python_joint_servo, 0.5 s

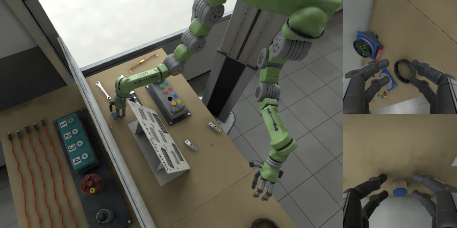R joints 26 19 11 68 26 -89 -64, 602 -447 25, 36 -17 -92, 43 90 0, 46, tips 18 -31 146, 18 31 147, -18 31 147, -18 -31 147. L joints 27 -24 76 61 32 -84 10, 582 418 200, 64 19 -75, -73 -15 -66, 40, tips 18 28 147, 18 -28 147, -18 -27 147, -18 28 146. Torso joints 750. Base. Camera 893 127 1119, -39 -24 -89, -56 82 3
right.servo_j([0.448, 0.334, 0.186, 1.195, 0.462, -1.556, -1.120])
right.gripper.move(0.046)
right.move_thumb(0.018, -0.031, 0.146)
right.move_index(0.018, 0.031, 0.147)
right.move_middle(-0.018, 0.031, 0.147)
right.move_ring(-0.018, -0.031, 0.147)
left.servo_j([0.473, -0.426, 1.322, 1.062, 0.555, -1.469, 0.179])
left.gripper.move(0.040)
left.move_thumb(0.018, 0.028, 0.147)
left.move_index(0.018, -0.028, 0.147)
left.move_middle(-0.018, -0.027, 0.147)
left.move_ring(-0.018, 0.028, 0.146)
torso.move(0.750)
base.move(0.000, 0.000, 0.000)

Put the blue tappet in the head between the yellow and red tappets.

right.servo_j([0.446, 0.290, 0.159, 1.252, 0.362, -1.289, -1.217])
right.move_middle(-0.018, 0.032, 0.147)
left.move_middle(-0.018, -0.027, 0.146)
